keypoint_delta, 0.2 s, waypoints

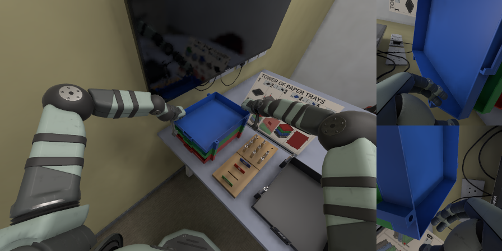R 322 517 560, 49 76 42, -65 0 76, 30, tips 13 18 105, 20 60 105, 5 61 105, -9 34 55. L -62 541 524, -31 88 37, -76 1 -65, 30, tips 12 -18 104, 20 -61 105, 5 -61 105, -8 -34 55. Base. Camera 708, 0 75 66, 100 0 0

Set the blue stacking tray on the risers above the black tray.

R500500500502501494498500502t500500500i500500500m500500500r500500500 L499501500500499501500499500t500500500i500500500m500500500r500500500 B500500501
